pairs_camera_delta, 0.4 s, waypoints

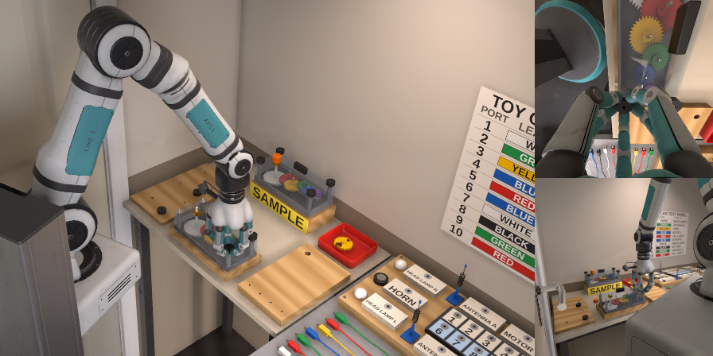R -91 164 1558, -7 82 57, 98 16 -10, 19, tips 0 -17 146, 17 -6 146, 11 14 147, -10 14 146, -16 -6 146. Base. Camera 1928, 7 -82 -58

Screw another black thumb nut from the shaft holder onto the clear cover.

position x=+0 y=-1 z=-1 rotation rx=-3.1 ry=+38.7 rz=+27.2 grip=-15 thumb thumb_x=+0 thumb_y=+9 thumb_z=-5 index index_x=-12 index_y=+3 index_z=-6 middle middle_x=-12 middle_y=-11 middle_z=-8 ring ring_x=+8 ring_y=-12 ring_z=-8 little little_x=+14 little_y=+5 little_z=-8
